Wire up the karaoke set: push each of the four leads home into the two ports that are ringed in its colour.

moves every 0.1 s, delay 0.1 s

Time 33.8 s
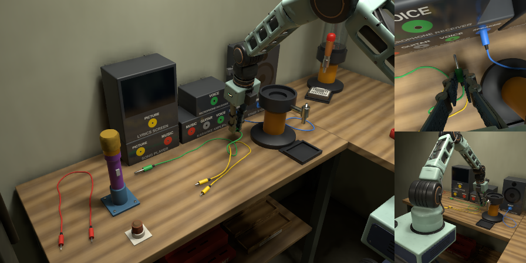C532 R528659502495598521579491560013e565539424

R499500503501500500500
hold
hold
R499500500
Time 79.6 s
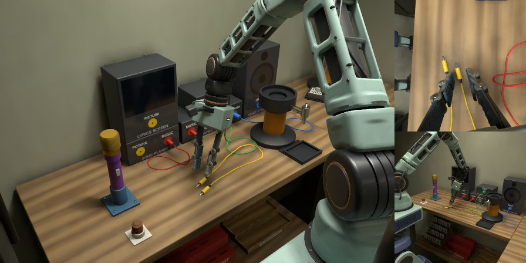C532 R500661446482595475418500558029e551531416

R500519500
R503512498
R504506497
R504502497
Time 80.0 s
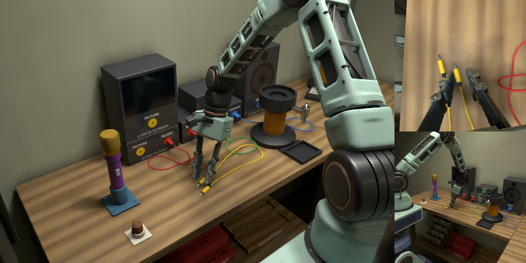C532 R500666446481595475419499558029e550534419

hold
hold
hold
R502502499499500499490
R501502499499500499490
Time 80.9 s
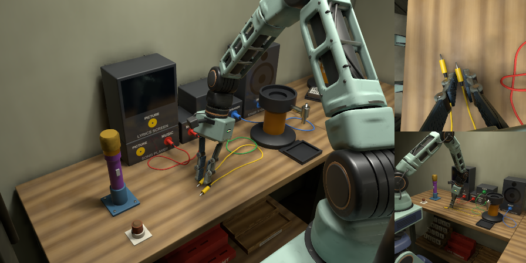C532 R501666445482595475419500558011e551533419

hold
hold
hold
hold
R499492501500501500500
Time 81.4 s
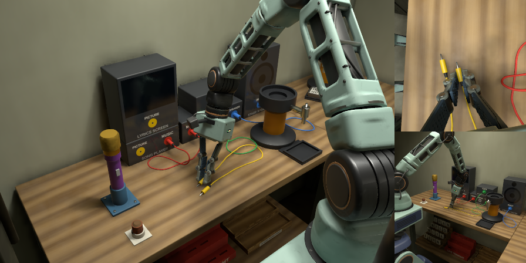C532 R501666445482595475419500558010e551534419

R497483501500504500500
R493477501500512500500
R487478502500521500500e495484483
R484483504500525500500
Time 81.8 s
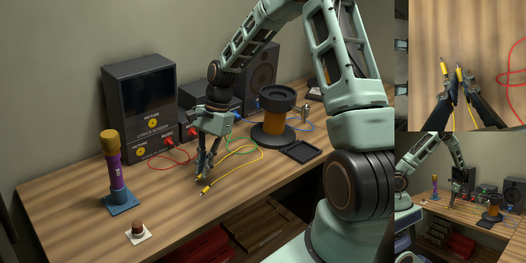C532 R499659446479595478427500568010e550528413

R483489503500526500500
R483492504500527500500
R482494504500527500500
R482496503500527500500
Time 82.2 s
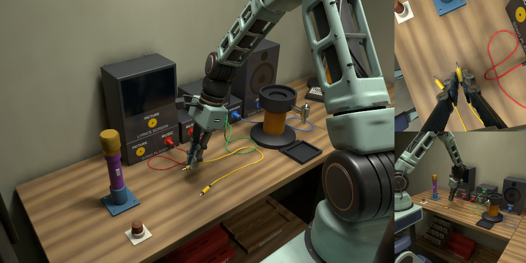C532 R491654448472595488460500592010e547523407

R482497503500526501500
R482498503500526501500
R481500503500527500500
R481501504500527499500
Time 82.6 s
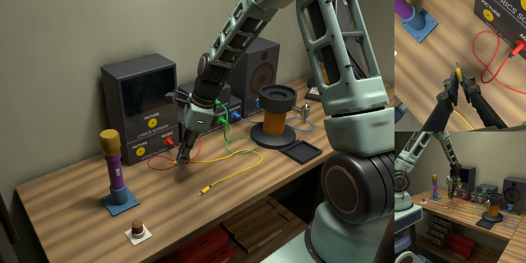C532 R483653449468595500500500600010e540521402

R481502504501527500500
R481503504501527500500
R481504504500527500500
R480505505500526500500
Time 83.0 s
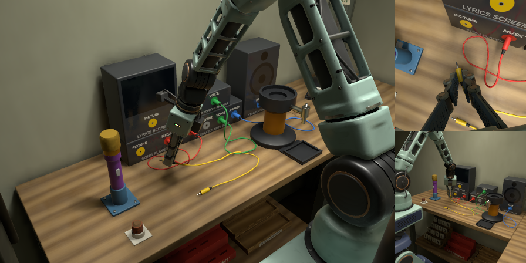C532 R475654450471595512540500592010e528522395

R480506505500526500500
R480506506501526500500
R481506507501524500500
R484504509501516500500
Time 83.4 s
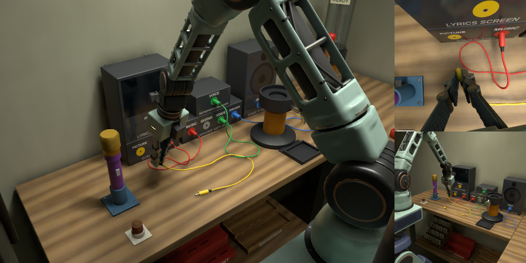C532 R466657453478595522572500569010e512527387

R488501511500507500500
R493500508
R498500504500501501500
hold
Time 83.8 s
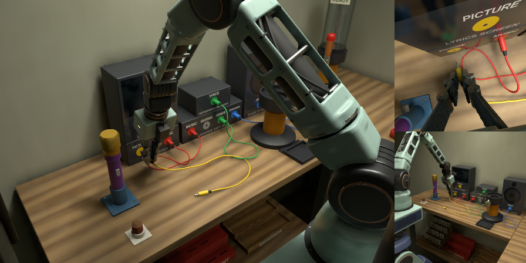C532 R461658457481595524579500561010e509530386

hold
R495501506
R491501511
R492501511
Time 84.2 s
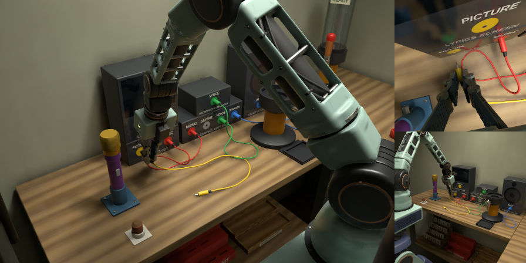C532 R461658457481595525580501561010e508531387

R495500508
R496500505501500500500
R496499505
R496499505
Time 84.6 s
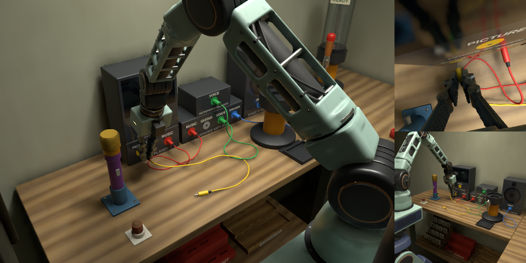C532 R458658461481595525580500560010e506534389

R496500505
hold
R497500503501500501500
Re498501498
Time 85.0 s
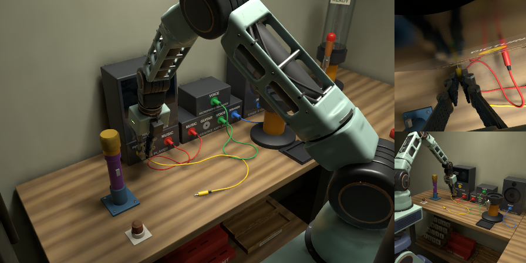C532 R457658463481595525580500561010e506534389

hold
hold
R496500505
R493499509501500501500
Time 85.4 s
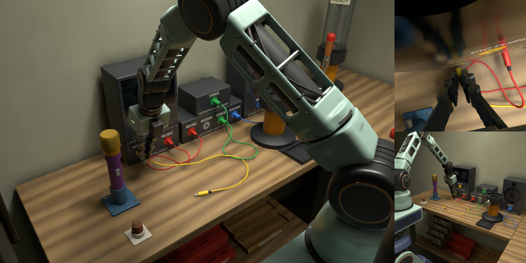C532 R457658463481595525580500560010e505535389

R491499511502500501500
R490498513503500502500
R489498514
R490497513503500503500
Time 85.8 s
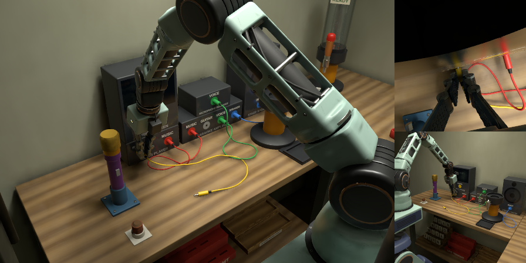C532 R456658464482595524580500560010e504537390

hold
R491497511504500503500
hold
hold
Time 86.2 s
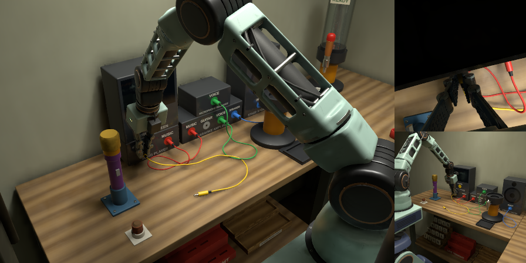C532 R455658465481595524580500560010e504537390

R496498504502500502500
R500499499501500501500
R501499498500500500500
hold
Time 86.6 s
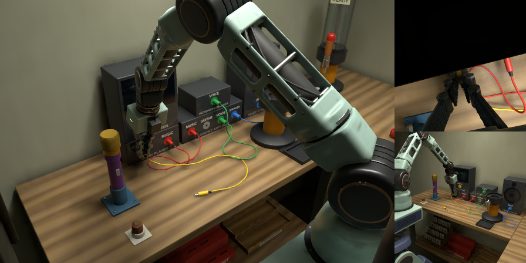C532 R455658465481595525580500560010e504536390

hold
R501500499500500500515
hold
hold
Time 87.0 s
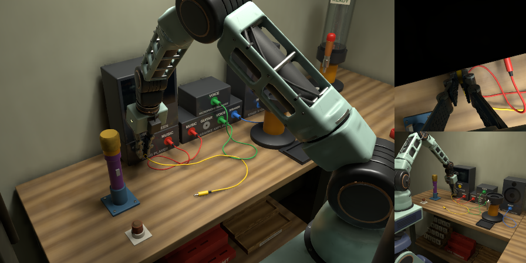C532 R455658465481595525580500560018e504536390

hold
hold
hold
R501491497500500500503
R504482494500499500500
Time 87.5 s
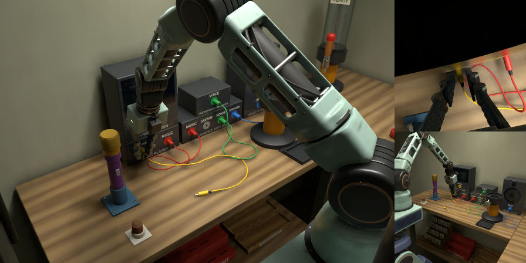C532 R456658464481595525580500560026e505535389

R513474488500494500500
R522473483500488500500
R531479478500480500500
R535489475499474500500
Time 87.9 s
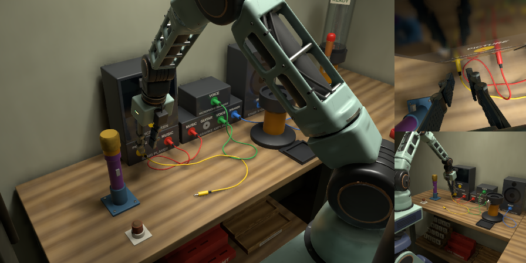C532 R461648460479595523574500568029e513526386

R537495475499472499500
R537498476499472499500
R536502476499471500500
R535504478499471500500e530493507
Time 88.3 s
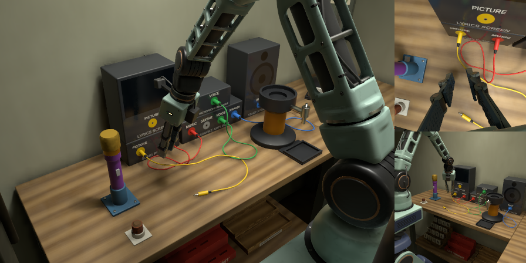C532 R479645448471595512536499593029e537515389

R535507478499471499500
R533509478499471499500
R532510480500472500500
R529510481500474500500
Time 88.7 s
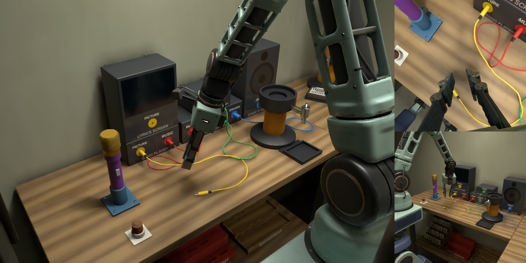C532 R494648438469595498492500600029e547514392

R522508485499480500500
R515506490499487499500
R508504495500493499500
hold
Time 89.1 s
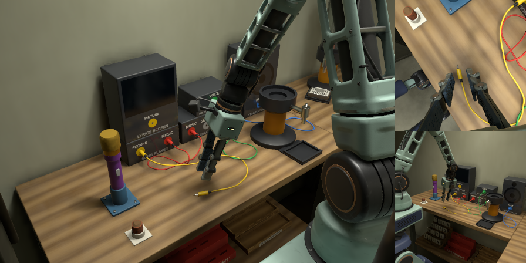C532 R503651432471595490467500594029e550514394

hold
hold
R499507500500501500500
R499514500500502500500
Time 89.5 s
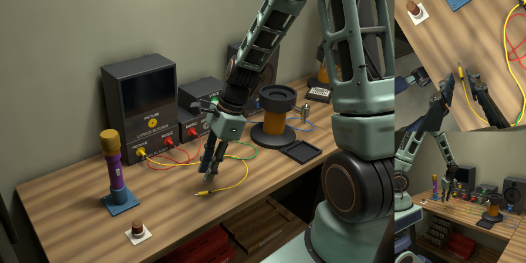C532 R503651432471595490466500594029e550515395

R499521500500503500500
R499524499500503500500
R500523499500502500500
R500519499
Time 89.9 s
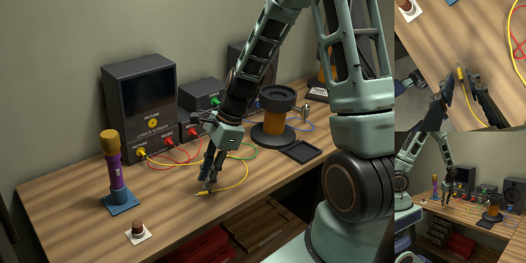C532 R502661432471595490469500595029e549520403

R500513499500501500500
R500509500
hold
R500501500
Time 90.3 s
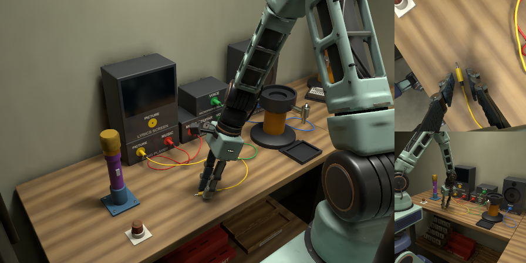C532 R502666432470595491471500596028e549522406

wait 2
R500502500500500500490
R500502500500500500490
R500502500500500500490
R500501500500500500478
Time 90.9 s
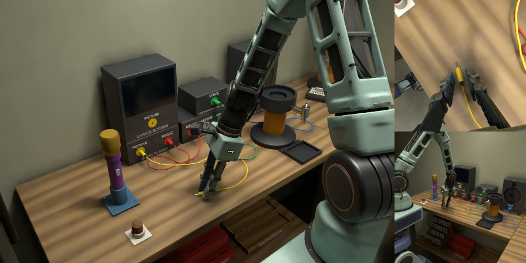C532 R502666432470595491471500596018e549522406

hold
hold
hold
hold
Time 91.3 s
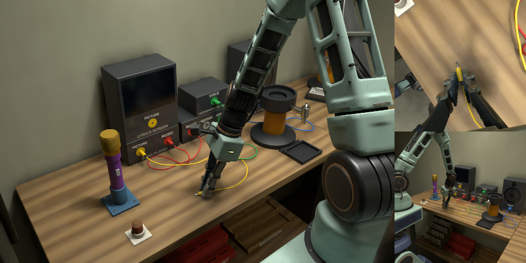C532 R503666432470595491471500596011e549522406

hold
hold
R499491501
R497481503500503500500
R491472510500511500500
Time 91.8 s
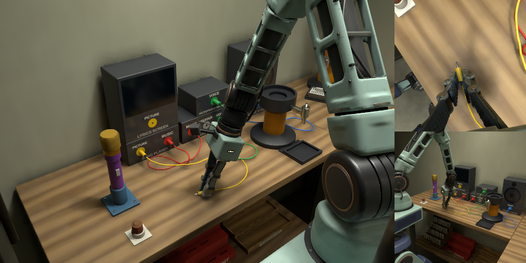C532 R502664432470595491471500596010e549520403

R484468517500518500500
R479470521500523500500
R477474523500526500500
R478479522500527500500
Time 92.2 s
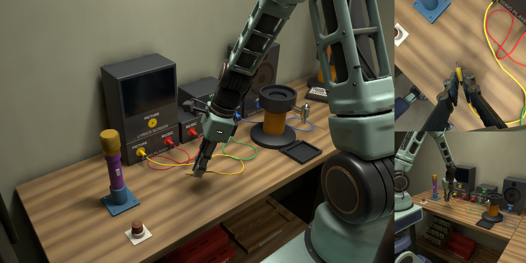C532 R495651439469595500500500600010e544515393

R478481522500527500500
R479484522500527500500
R479486522501527500500
R479488521501527500500
